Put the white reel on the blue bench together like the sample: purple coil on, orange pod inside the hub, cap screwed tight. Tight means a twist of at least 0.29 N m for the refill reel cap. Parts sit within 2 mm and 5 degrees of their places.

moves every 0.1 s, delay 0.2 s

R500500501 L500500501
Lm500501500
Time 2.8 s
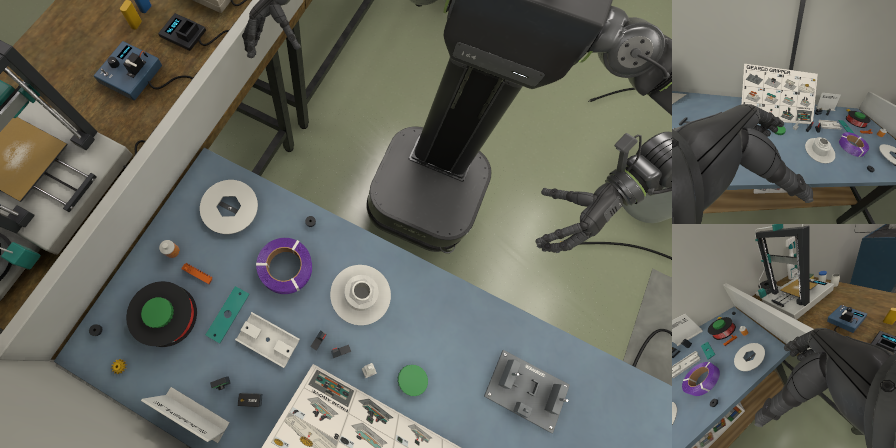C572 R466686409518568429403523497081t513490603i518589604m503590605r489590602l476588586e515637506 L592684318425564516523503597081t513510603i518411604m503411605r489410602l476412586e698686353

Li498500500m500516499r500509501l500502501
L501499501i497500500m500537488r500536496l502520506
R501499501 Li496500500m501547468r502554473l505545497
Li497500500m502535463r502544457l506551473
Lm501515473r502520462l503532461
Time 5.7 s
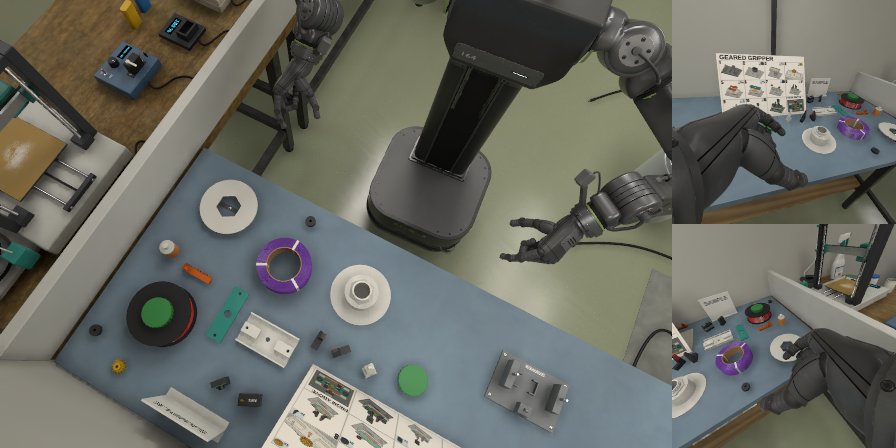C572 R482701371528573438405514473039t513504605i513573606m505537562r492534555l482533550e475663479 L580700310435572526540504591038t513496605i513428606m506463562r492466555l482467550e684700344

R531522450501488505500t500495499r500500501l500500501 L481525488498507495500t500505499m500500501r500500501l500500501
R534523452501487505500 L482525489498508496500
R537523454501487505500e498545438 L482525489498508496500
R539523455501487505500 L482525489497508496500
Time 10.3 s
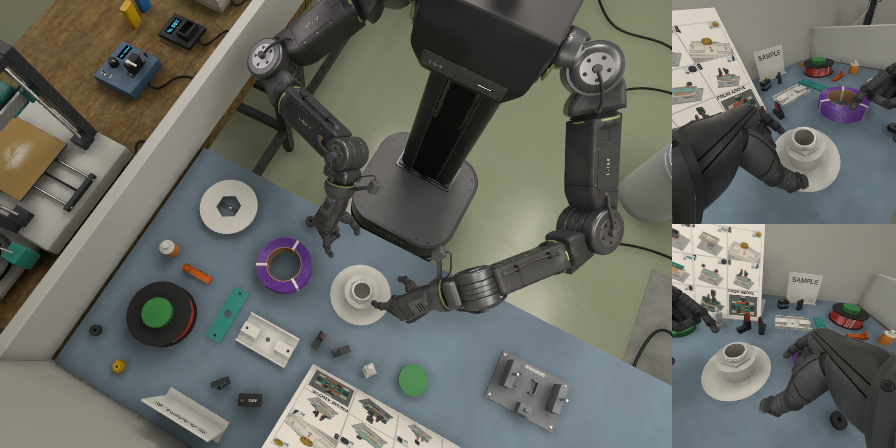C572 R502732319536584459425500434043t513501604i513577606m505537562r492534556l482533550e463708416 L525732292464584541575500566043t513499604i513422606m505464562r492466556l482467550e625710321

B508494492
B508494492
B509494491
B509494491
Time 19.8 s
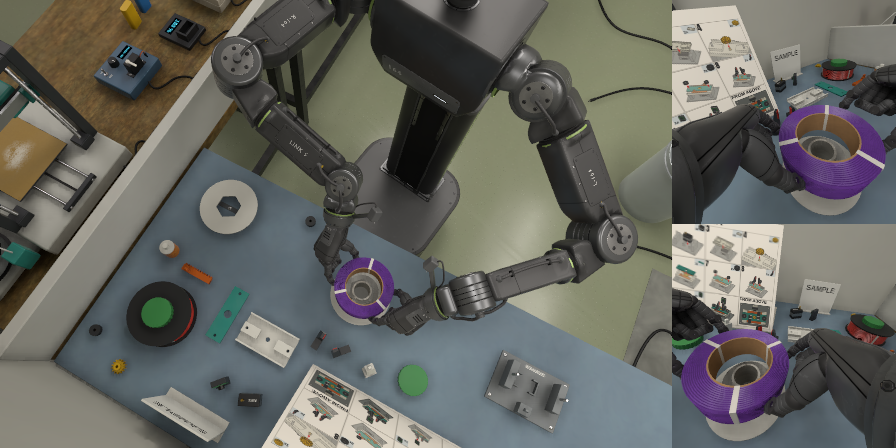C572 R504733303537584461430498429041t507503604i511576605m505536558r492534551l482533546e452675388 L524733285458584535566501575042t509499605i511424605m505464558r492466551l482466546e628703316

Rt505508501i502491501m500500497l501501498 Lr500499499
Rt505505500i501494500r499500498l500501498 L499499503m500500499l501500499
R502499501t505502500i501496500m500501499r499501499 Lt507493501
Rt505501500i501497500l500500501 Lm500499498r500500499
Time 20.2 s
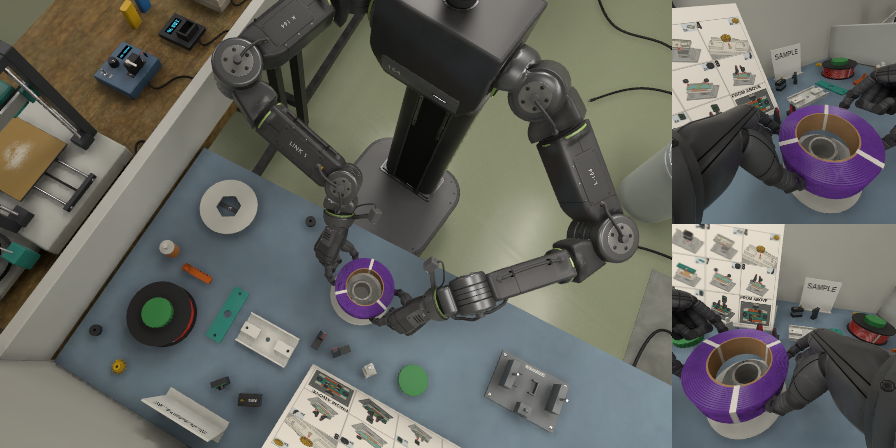C572 R504733303538584461430498428040t507504604i511575605m505537555r492535549l482535544e452675388 L525733285458584535566501575042t509499605i511424605m505464557r492465551l482466546e628703316

Rt506501501i502498501m500500502r500500501 Lr500500498l500499499
R501499501t505500501i502499501m500499503r500499502l501499502 L498500503t507494501i501505501
R500504500500500501500m500499503r500499503l501499502 L497507503501500502500t507495501i501504501m500500499
R499510500501500502500t505500500m500500503r500499503l500499502 L496514502
R499514500t505504500i502494500 L496517502502500502500t507493500i502506500
R500516500t505510501i502488500m500501500r500500499 L497516503m500500501r500500501l500501501
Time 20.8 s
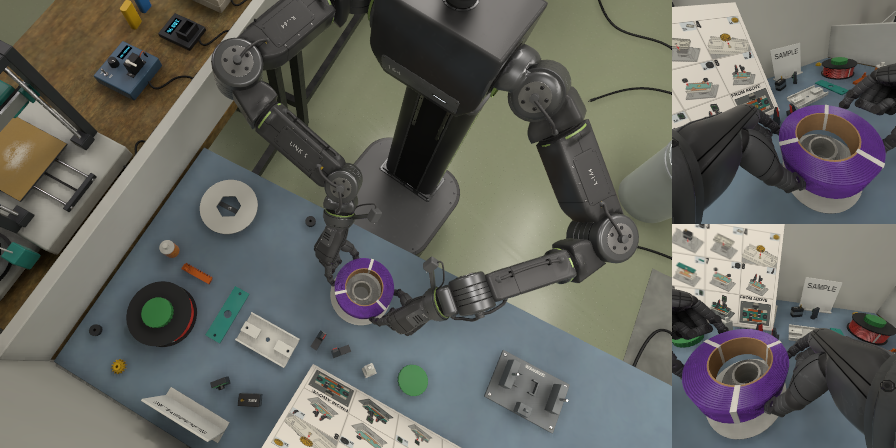C572 R504733303537584461430498429042t508503604i511577606m505536557r491535550l482534546e452676388 L525734285458584535566501575043t510499605i511424606m505463556r492465549l482465545e628703316

R501521501t505513501i502486500m500500497r500500498l501501498 L498520503m500500502
R502525501t505509501i502491500e505515497 L498525503t506494501r500500502
R502524501t505505501i502494501r500500498 L498525503r500500501
R502518500t505503501i502496501m500501498r500501498l500500498 L498519503m500500499r499500500
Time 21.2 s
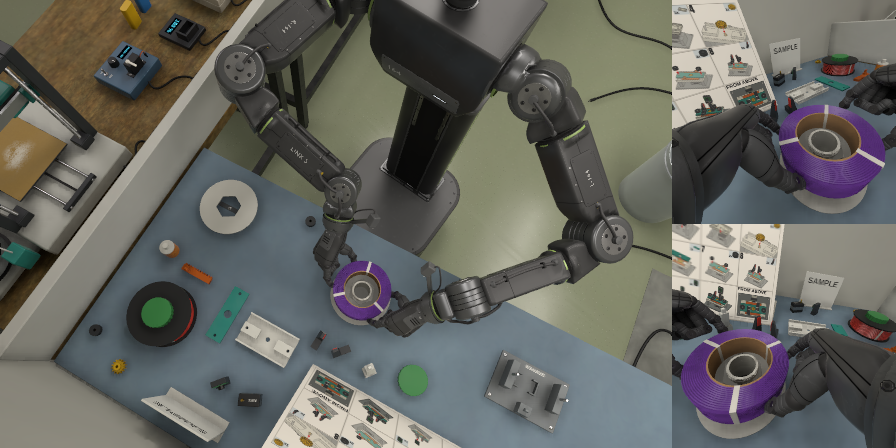C572 R503740303536585462430498429040t508504604i511575605m505537557r491534551l482534546e453681388 L524741285457582537566501575042t510498604i511424605m505463556r492465550l482466546e627707317

R502511501t505502501i501497501m500500499r500501499l500500499 L499511503t506495501i501504501r500500499l500500499
R502504501t505501500i501497500m500500501r500500501l500500501 Lt506496501i501502501
Rt505506500i502493500 Lt505498501i501501501m500500501l501500500
Rt505512500i502487500m500500501l500500501 Lt505496501i501503501r500500501l501500501
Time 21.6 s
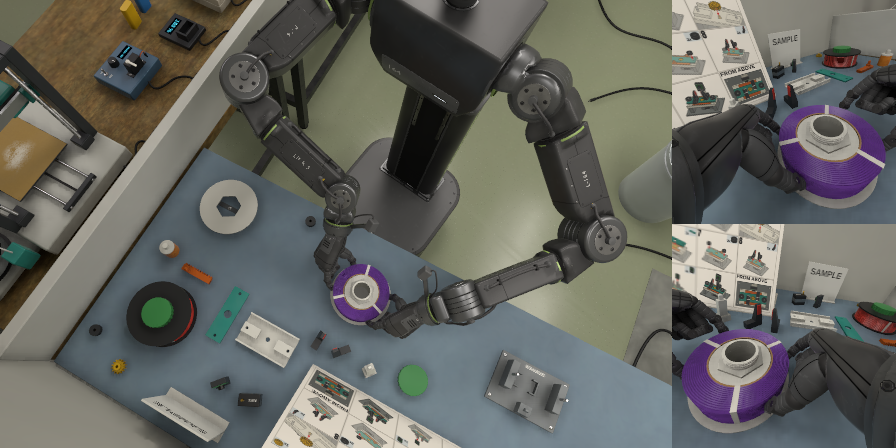C572 R503746303536585462430498429041t507503605i511576606m505537555r492535549l482534544e454684387 L524747284457582537566501575043t510499604i511424605m505463556r491465550l482466546e626709318

Rm500500499r500501498l500500499 Lt505493500i501507500
Rt505507501i502491501m500500498
R502499500500499500500t505504501i502494501l500501498 Lt505493501
Rt505502501i502496501l500500499 Lt505494501
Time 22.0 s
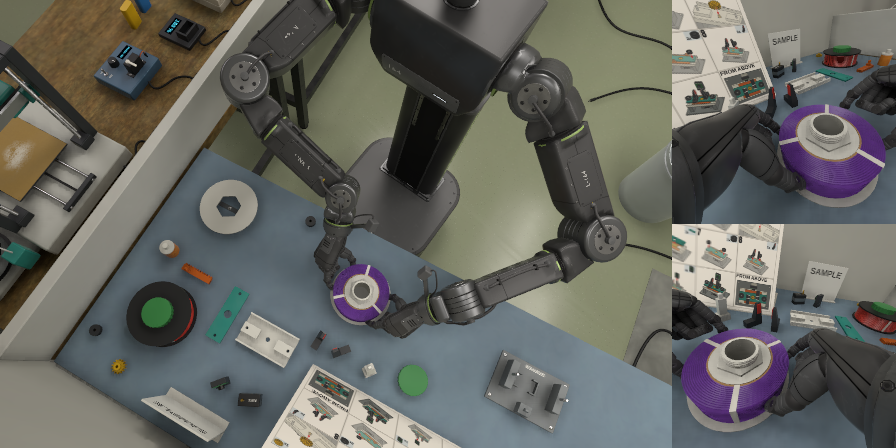C572 R503747303536585462430498429040t508504604i511575605m505537555r492535549l482534545e454684387 L524747285457582537566501575042t510498604i511424605m505463557r492465551l482466546e626709318

Rt504501500i501497500m500500501r500500501l501500501
R502499501i501498500 Lt504495501i501504501
R500499503t504499501i501500501m500500503l501499502 L501500501t501498500i500501500
R497499506t504495501i501505501m500500505r500500503l500499503 L503499499t500501500i500499500
R493499509t504492500i501507500m500500506r500499505 L507499495i500499500
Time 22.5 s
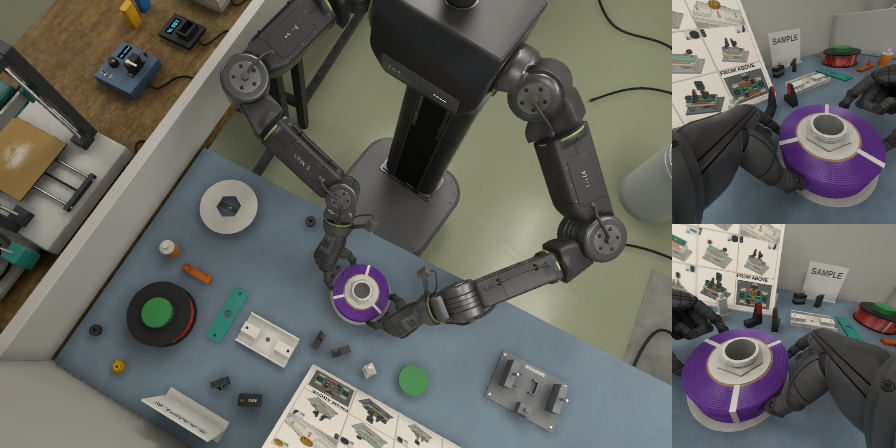C572 R503747303536585462430498428042t508503604i511577605m505537556r492536549l482534545e454684387 L524748284457582537566501575043t510499605i511424605m505463557r492465551l482466546e627709318

R490499510t503493500i501506499m500500505r500499503 L509498492t500503500i500498500
R490493510r500500502l500500501 L509493492t501507500i501492500m500500502r500500502l500500501
R492485509r500500502l500500501 L507485494t502506500m500501504
R494475507l500500501e493481505 L503474498l500500501
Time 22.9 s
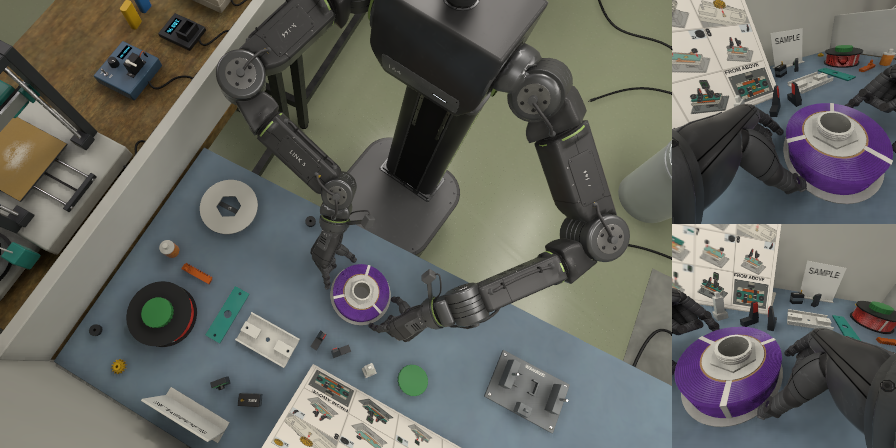C572 R501746306536585462431498428053t513494605i513582606m505537562r492535553l482533548e451684390 L527747282457582537566501575048t510502605i511420605m505463557r492465551l482466546e628708318

R493470507500501500500l500500501e492476506 L496467503499501500500t502501500i501499500m500500503r500500502l500500501
R482472516501503501500r500499501l500500501 L480469513498503499500l500500501
R469479527502506501500 L462476524497506498500l500500501
R458487536503507502500e476485536 L448486532496508497500m500500501r500500501l500500501
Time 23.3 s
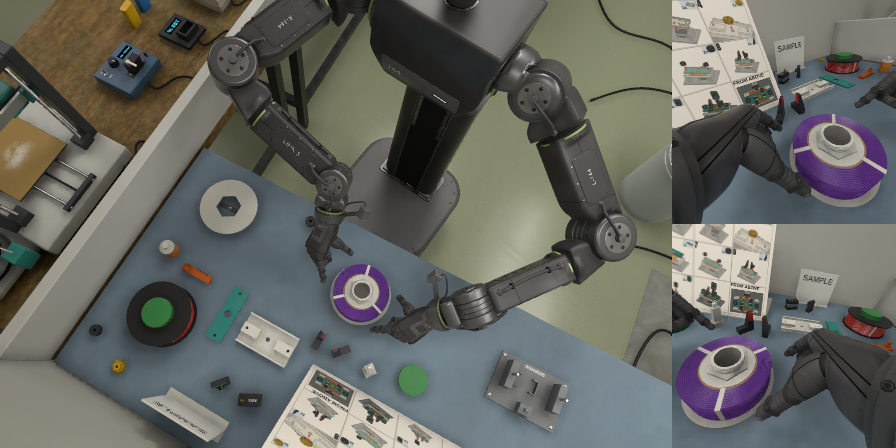C572 R498737309535585462430498429053t513494605i513582606m505537562r492534555l482533549e448677393 L526738282457583537567501575054t512506605i512415605m505463562r492465554l482466548e628705316

R453494540504508501500l501500501e476488540 L441492535496509497500l500500501
R451498540504508502500e478490542 L440496535496509497500l500500501
R452499540504508502500e480492545 L441498535496509498500r500501501e462508495
R452500541504508502500e483492546 L442498535496509498500e441510496
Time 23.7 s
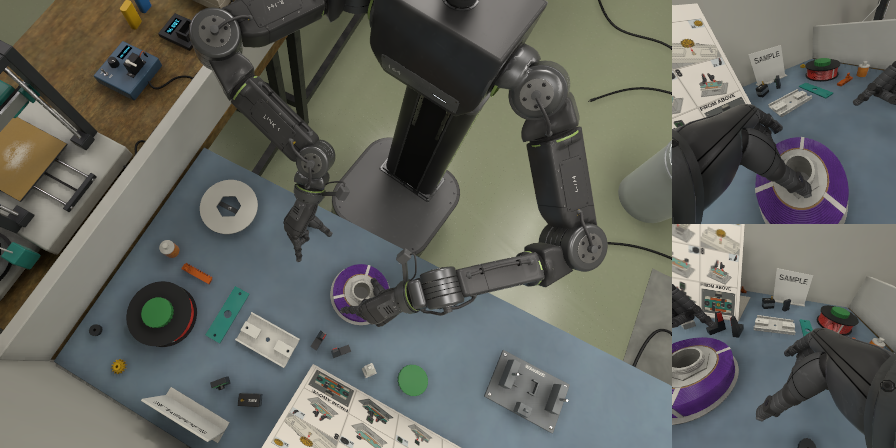C572 R482734321530587462424499436053t513494605i513582606m505537562r492534556l482533550e440672407 L507735293464586537574502567054t513506605i512415605m505463562r492465555l482466549e612710312

R452500541504509502500e485494548 L442498535496509497500l501501501
R452499541504509501500e488495549 L440498536495510497500
R451499541504509501500e491494549 L440497536495509497500
R451499541504508502500e494493548 L441497536495509497500
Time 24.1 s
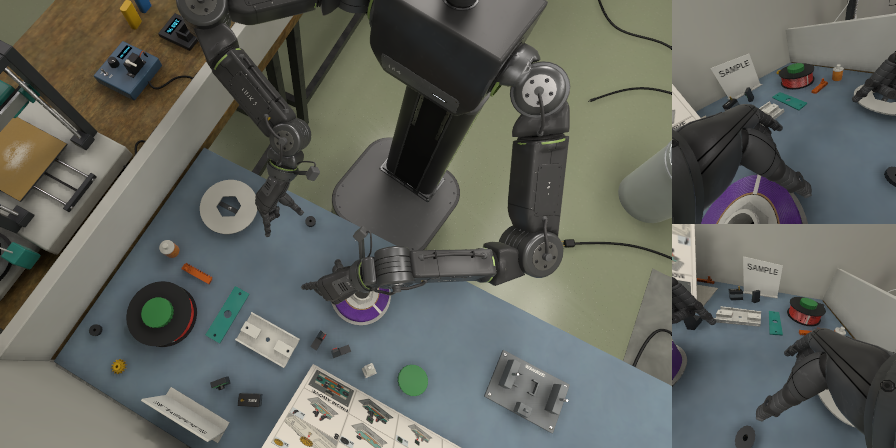C572 R465734334525590463417499444053t513494605i513582606m505537562r492534556l482533550e434670423 L486734304471588537581502559054t513506605i512415605m505463562r492466556l482467550e591713311

R452499541504508502500 L442498536496509497500
R453499540504508502500 L443498535496509498500
R453499540504509502500 L443498535496509498500
R453499539504509502500 L443498534495509498500
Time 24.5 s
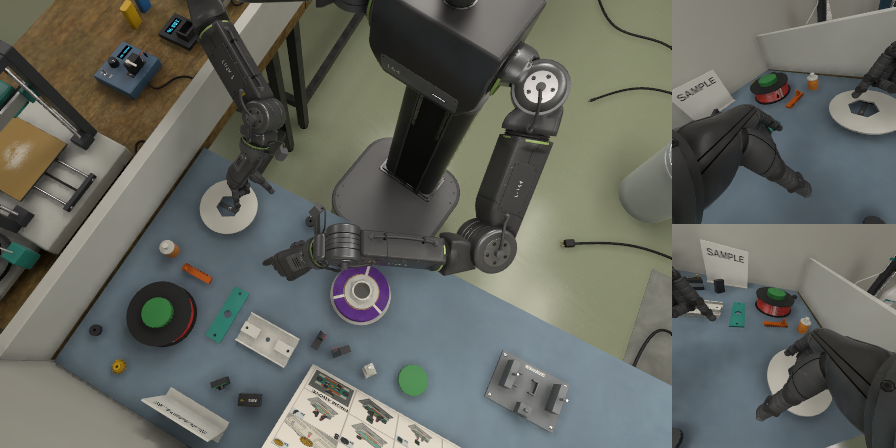C572 R450734346520591465413500451053t513494605i513582606m505537562r492534556l482533550e432669436 L468734314478591536587501550054t513506605i512415605m505463562r492466556l483467550e574712313

R455499538504508502500e506500538 L444499533495508498500
R462499533503507502500 L452499529496507498500
R471499525503506502500 L463499523497506499500e460479522
R483498515 L479498514e476483513
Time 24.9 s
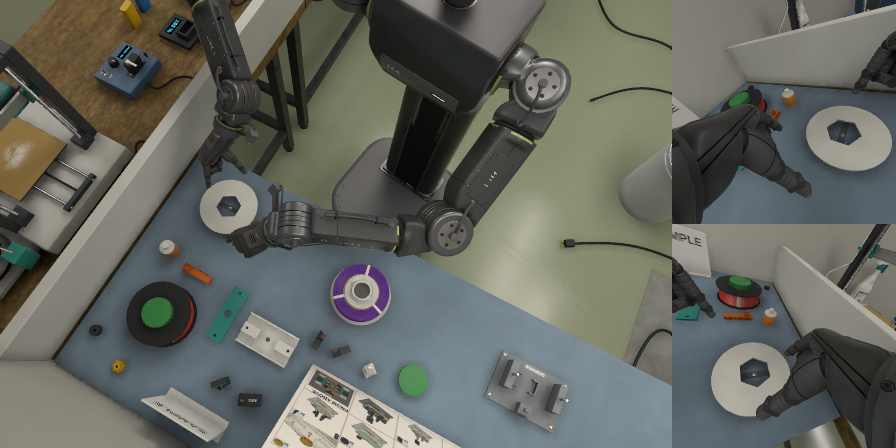C572 R431734361515593467408500460053t513494605i513583606m505537562r492534556l482533550e433669456 L446734327486593533592500539054t513506605i512415605m505463562r492466556l483467550e548706323

hold
hold
hold
L501500500
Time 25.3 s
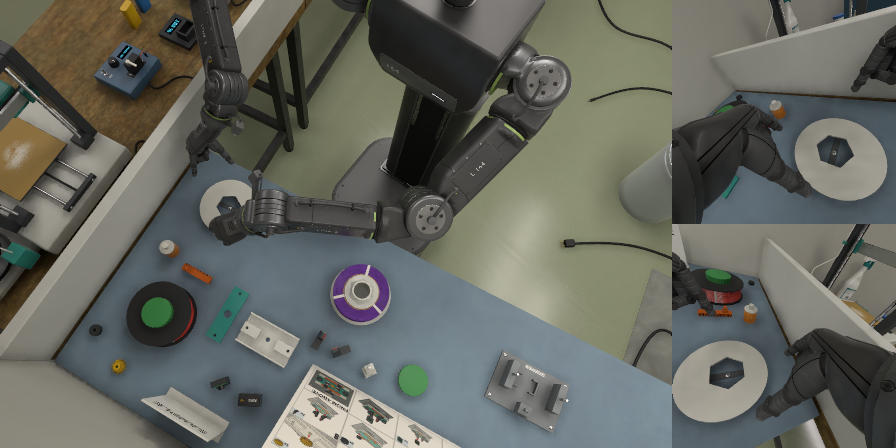C572 R426734365512594468407500463053t513494605i513583606m505537562r492534556l482533550e434669459 L440734331488594532593500536054t513506605i512415605m505463562r492466556l483467550e543702326

hold
hold
L502499500
hold
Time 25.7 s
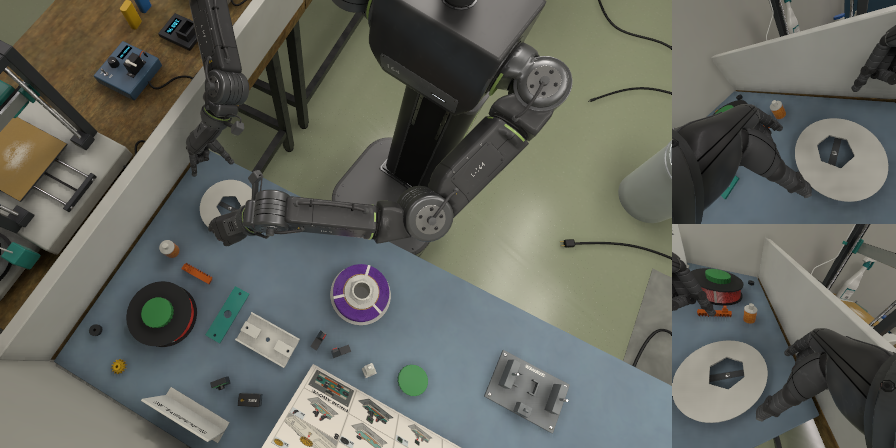C572 R426734365512594468407500464053t513494605i513583606m505537562r492534556l482533550e434669459 L440734331487594532593500536054t513506605i512415605m505463562r492466556l483467550e543702326

hold
hold
R502499500 L502499500
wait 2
R503509498 L502509499e499499500
R504520497500499501500 L502520499e500500500
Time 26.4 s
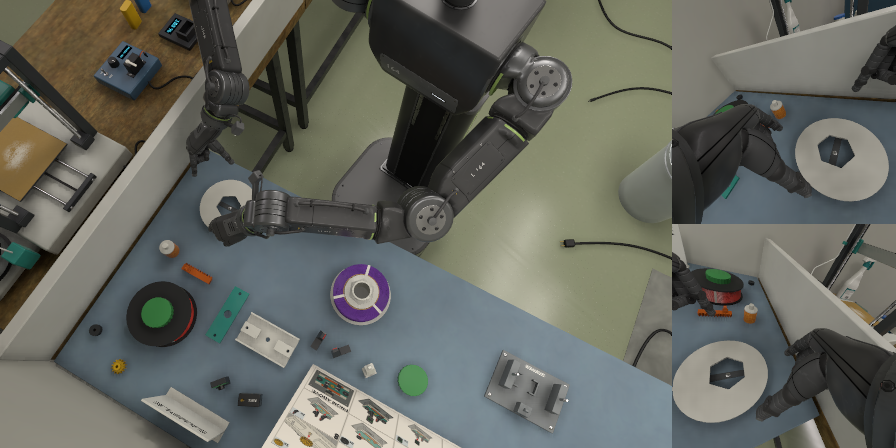C572 R426734364512594468407500464053t513494605i513583606m505537562r492534556l482533550e434669459 L440734330487594532593500536054t513506605i512415605m505463562r492466556l483467550e543702326

R504532496 L502532500e500501500
R504538495499498501500 L502538500e499504503
R504536495 L502536501e498504504
R504529495 L501529503e496502505
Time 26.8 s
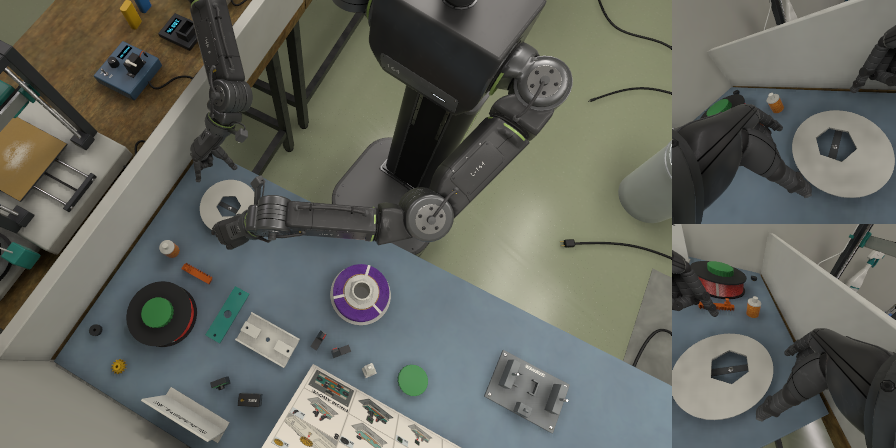C572 R427741363512594468407499463053t513494605i513583606m505537562r492534556l482533550e433670456 L440741330487594532593500536054t513506605i512415605m505463562r492466556l483467550e543702326

R504518495 L500517505e495498504
R504508495 L500507506e495496502
R504502495 L500501506e495495501
R504499495 L500499506e496495501
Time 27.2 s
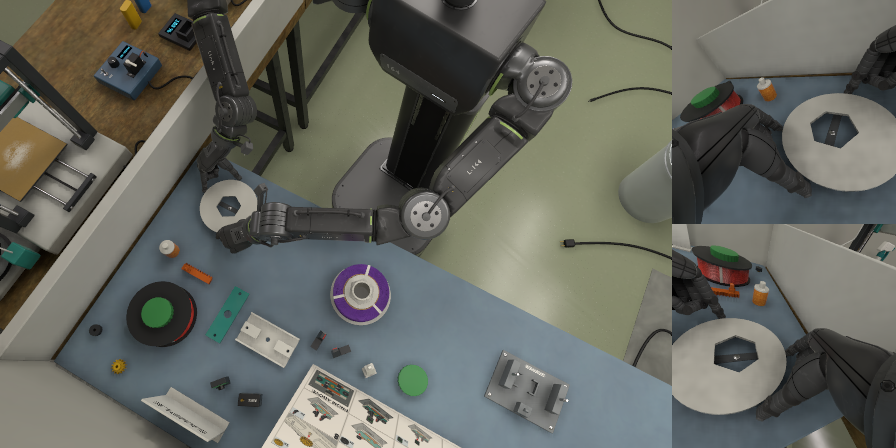C572 R428751361512594468408499462053t513494605i513583606m505537562r492534556l482533550e432674450 L440751331487594532593500536054t513506605i512415605m505463562r492466556l483467550e542702327

Rt499500500
Ri501501500
Lt503498500
R502499499t501501500 Lt503497501i502501501
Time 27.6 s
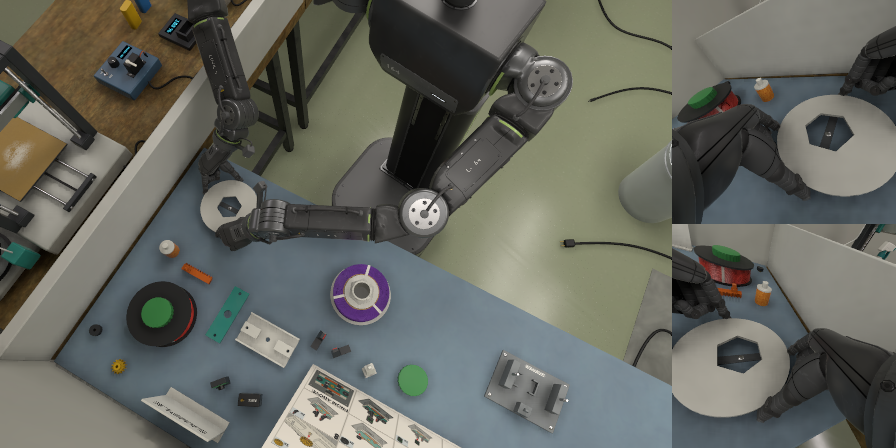C572 R429751360512594468408499462055t511493604i511584605m505537562r492534556l482533550e432674449 L439751332487594532593500537056t510508604i511415605m505463562r492466556l483467550e542701326

Rt502501500i502500500 L501499502500500500500t503497501
Ri502499500 Lt503497501
Lt504497501i502502501
R502496499 L502496502t504496501
R502486499i503500500 L502486502e499491496
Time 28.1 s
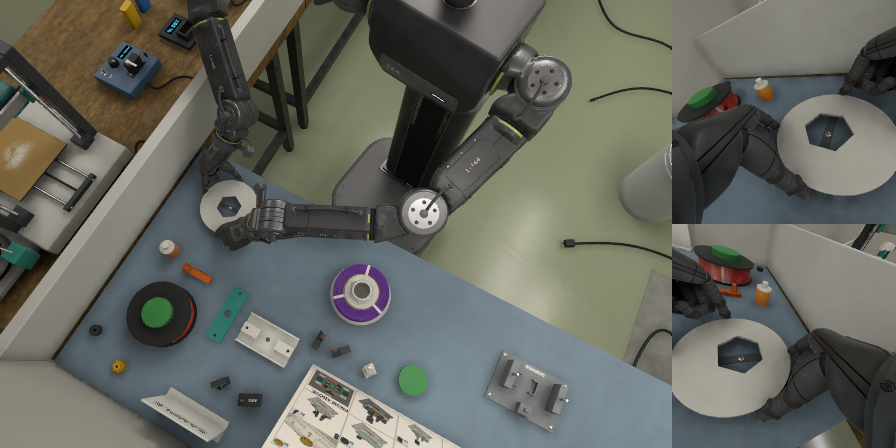C572 R429751360512594468407499462055t512493604i511585605m505537562r492534556l482533550e432674449 L439751332488594532593500537056t511508604i512415605m505463562r492466556l483467550e542701326

R503473498t502502501 L502473501t505496501e500484492
R508462496500499500500i503500499 L507461498500499500500t505495502i502503501
R514457491500498500500t503503501i503501499 L514457494
R524463483500497500500i503502499 L525464487500498500500
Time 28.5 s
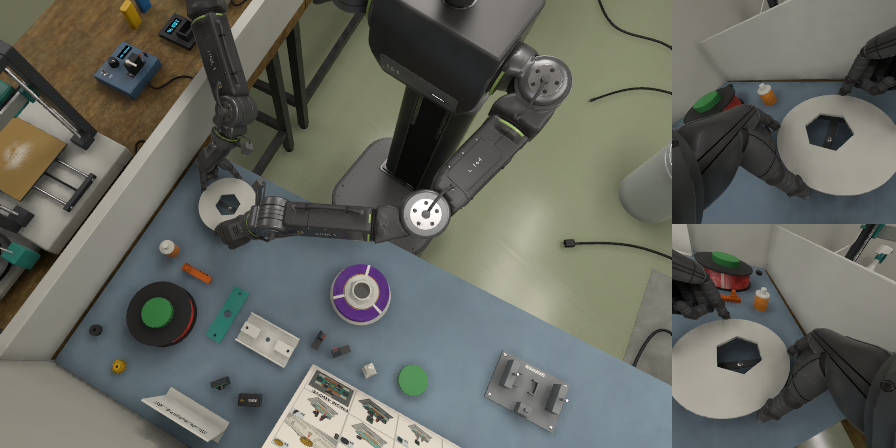C572 R429744360512594468407499462055t512493604i512584605m505537562r492534556l482533550e432672450 L440744332487594531593500537056t512508604i512415605m505463562r492466556l483467550e543697323

R533474476500496500500i503502499 L535474480500497500500
R541486470500495500500i503503498 L542486475501496500500t505494501i502503500
R544493469500495500500i503503498e499495457 L546493474501496500500e543499473
R545497468500495500500i502504498e500496454 L547497474501497500500e544499476
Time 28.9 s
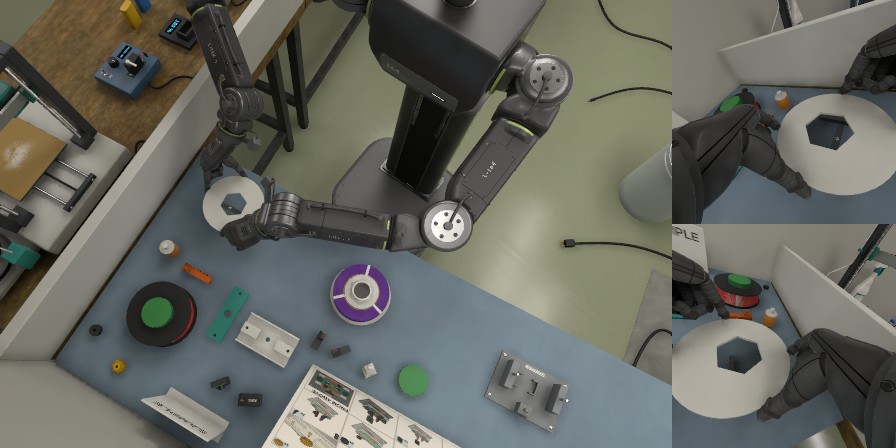C572 R438735353513594468409499459055t512494604i513585605m505537562r492534556l482533550e432668445 L450735326486594531591500540055t512507604i513415605m505463562r492466556l483467550e553693314

R544498469500495500500t503502501i502503498e503497452 L547498474500497500500t505494501i502503501
R544499469500495500500i503503498e505499452 L546499474500497500500
R544499469499495500500t504502501i503503498e507500453 L546499473500496500500t505495502i502504502
R545499469499495500500t502504501i501497501r500500499e510500452 L547499473501496500500
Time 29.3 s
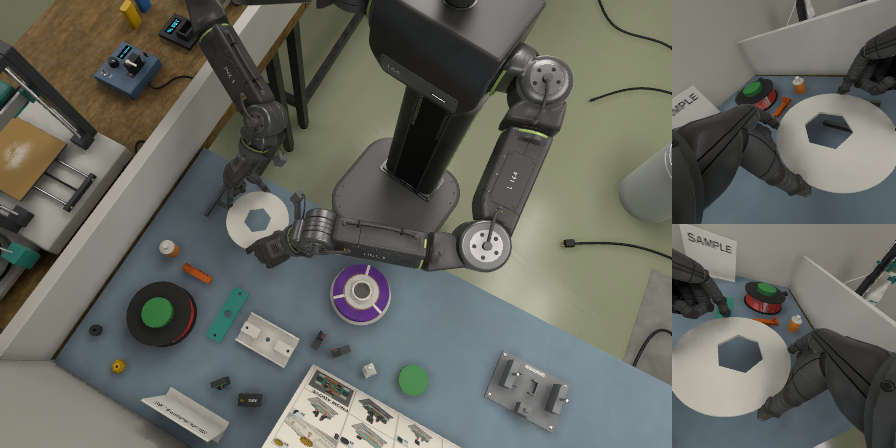C572 R452734343514594469411499455055t512494605i513588604m505537562r492534556l482533550e433667430 L466734316484594530590501544054t513506604i513414604m505463562r492466556l483467550e569693306

R545498469500495500500t501508502i500491503m500500497r500500498l500500498 L547499473501496500500
R545498469500495500500i500490503r500500497 L547499474501496500500i502505502
R544499469500495500500i501492502l500500498 L546499474500496500500
R544499469499495500500i502493502m500500497r500500498l500500498e520503455 L546499474500496499500
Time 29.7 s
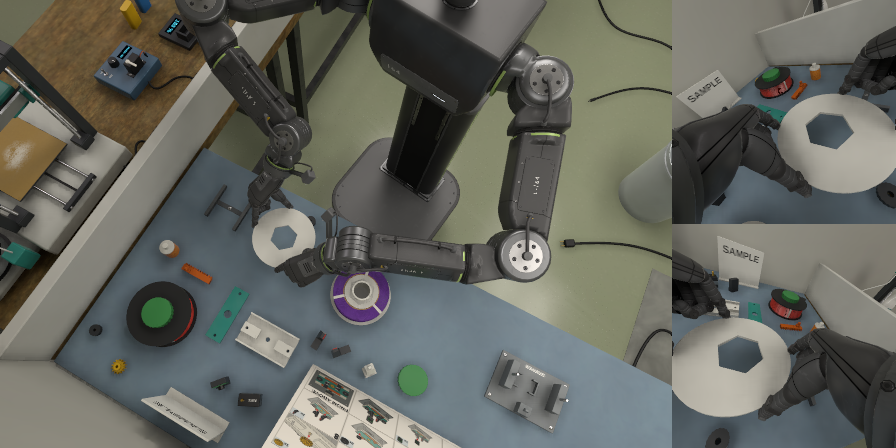C572 R467734332516594470413498450053t510496605i511585605m505537560r492534554l482533549e437668414 L482734306482594530587501549055t513506605i513415605m505463562r492466556l483467550e586693303

R544499469499495500500i502494502r500500498e523499455 L546500474500496499500
R544499469499495500500e528491454 L545499474500496500500t501495501i500504501
R544498469499495500500m500500497r500500498l500500498e530493456 L545499474500496500500t500491502i500508502m500500497r500500498l500500498
R544498469500496500500e531497459 L545499474500497500500
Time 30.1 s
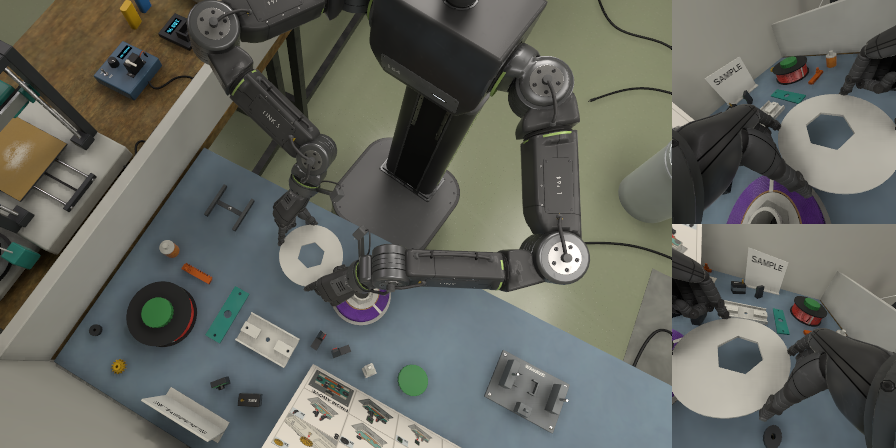C572 R482734322517594471416498446053t510495605i511584605m505537557r492533552l482533547e444667399 L497734297481594528584501554055t512507604i513415605m505463562r492466556l483467550e601691303

R544498469500496500500e533501461 L546499474500497500500t503491502r500500497l500500498
R543499470500496500500t504507502m500501499r500501498l500501499e532505465 L545499474500496500500m500500497l500500498
R541500471499495500500e533506468 L543500475500496500500
R534507477 L534507481m500500497r500500498l500500498
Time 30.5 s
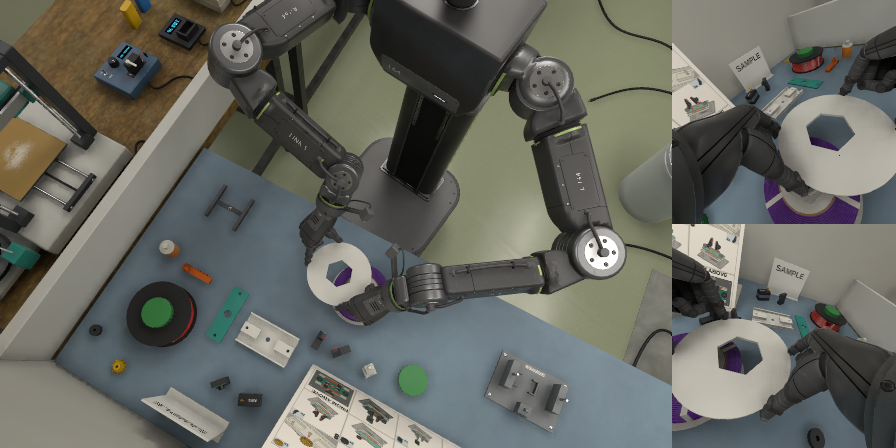C572 R496734311518594472419498442053t509495605i511584605m505537555r492534550l482534545e455667385 L513734287479594528582501558051t510504605i511418606m505463559r492467553l482467547e615689305

R524514484499497500500 L524514488500498499500
R513512492r499501499l500500499 L512512495t505494502i501505501m500500497r500500498l500499498
L504507499
L500502502500500500500
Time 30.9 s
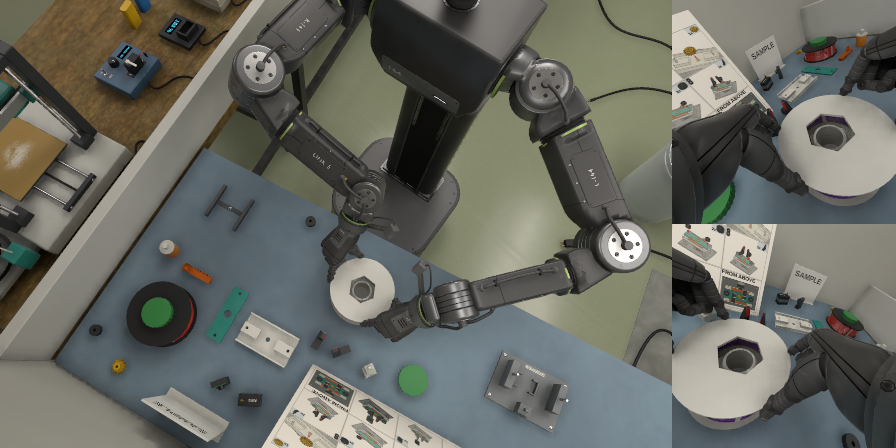C572 R506738305519594473421498439053t509495605i511584605m505538554r492535549l482534544e463670379 L523738281479594527580501560051t510505605i511418606m505463556r492467551l482467545e622688307

Lt505492502i501502501r500499499l500499499
R501499500
hold
Li502503501m500499500r499499499
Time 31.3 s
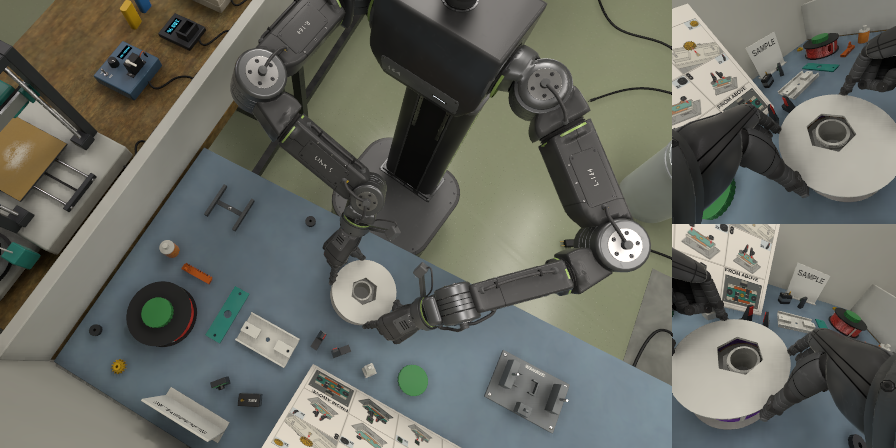C572 R506738305519594472421498439053t509496605i511584605m505538554r491535548l482534544e463671378 L524738281479594527580501560051t510505605i511419606m505463554r492466549l482466544e622689307

L499499503
Rt505507502i501495502
R501500501
R500502502501501499500 L497503503502501500500
R500504502503502499500 L495507503503502500500
R499506502504502499500 L495510503504503500500t506494501i501505501r500499499e489503497
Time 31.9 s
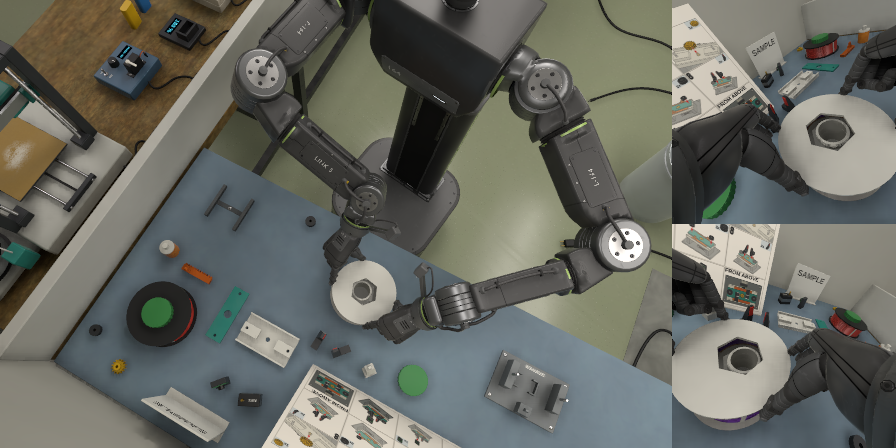C572 R506739305519594472421498439053t510495605i511584605m505538554r491535548l482534544e463671378 L524739281479594528580500560051t510504605i511418606m505462554r491465549l482465544e622689307

R499508501504502500500 L495511503504503500500
R500508502 L497509503
R500507502 L498508504
R500504502 L498504505t505494502i501501501
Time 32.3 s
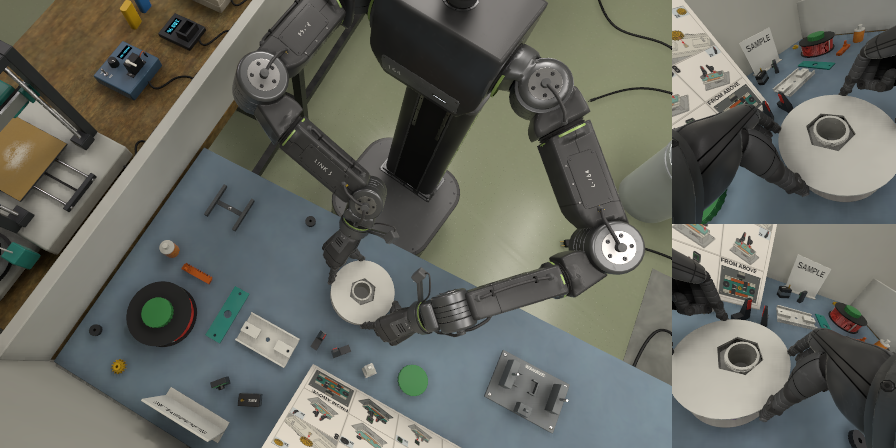C572 R505741305519595476419501441053t510495605i510583605m505538554r491535548l482534544e464672378 L522742281480592533582498558052t511505604i511419606m505462554r491464548l482465544e620690307

R500501503 L498502506t505495501i502500500m500501501r500500501
R500501504t505508502i502497501 L497501507t504496501i501499500l500500501
L497500506t505493502i501503501r500501501
R500501503 L497500505499500499500t505496501i501503501
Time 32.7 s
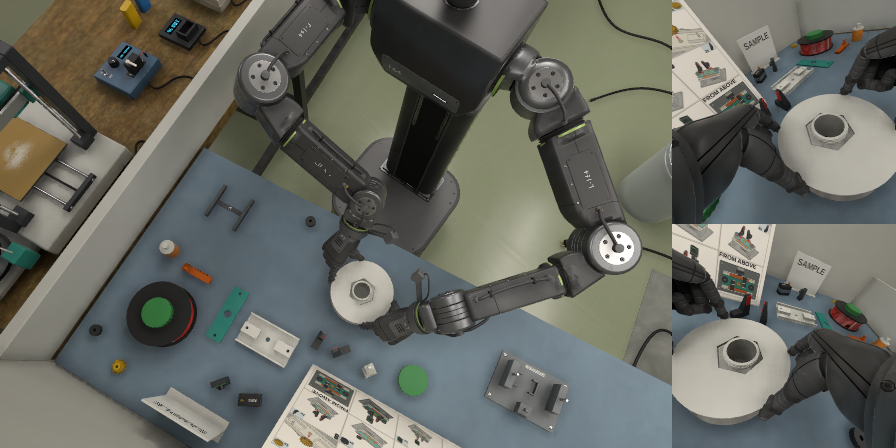C572 R505742306519595476419501441052t510496605i511583605m505538554r491535548l482534544e464673378 L522744282480592532582498557052t510505605i511417605m505463555r491464549l482465544e619690307

R500500502499500499500 L498499504t506497501i502503501m500500501r500500501l501501501
Lt507494502i502505502
R501500501498500499500 L499499504499500500500t507493502
L499499504499500500500m500500499r500500499l500499499
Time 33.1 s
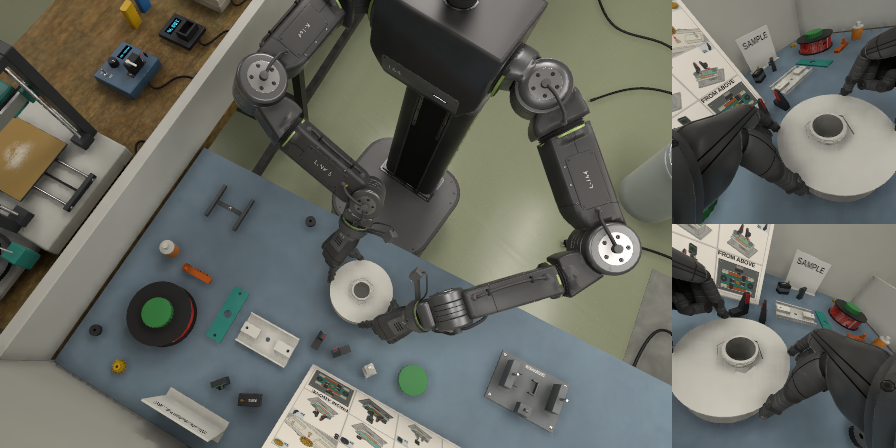C572 R505743307519595476419501441052t510497605i511583605m505538554r491535548l482534544e463673378 L522744282480593532582498558052t510505605i511417606m505463556r491465550l482466545e619690307

hold
R501500500499500500500 L499499503499500499500
L499499503498500499500m500499499
R501501501498500500500
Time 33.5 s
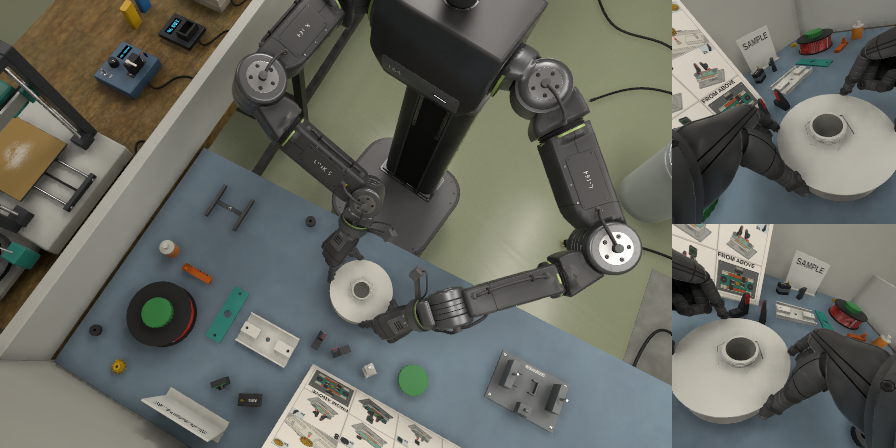C572 R505743306519595474419501441052t510497605i511584605m505538554r491535548l482534544e463673379 L522744282481593531582498558051t510504605i511417605m505463555r492465549l482465544e619690307

hold
R501501501498499499500 L498499503499500500500
hold
L498499504498500500500
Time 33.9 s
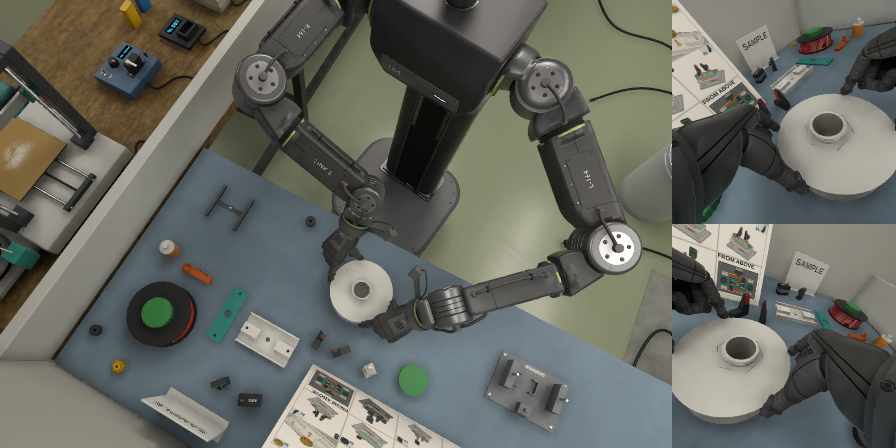C572 R505744307520594473419500441052t510497605i511584605m505538554r491535548l482534544e463674379 L522744282481594529582498558052t511504605i511417606m505462554r492465549l482465544e619690307

R501500500499500499500
hold
R501500500499500500500
hold
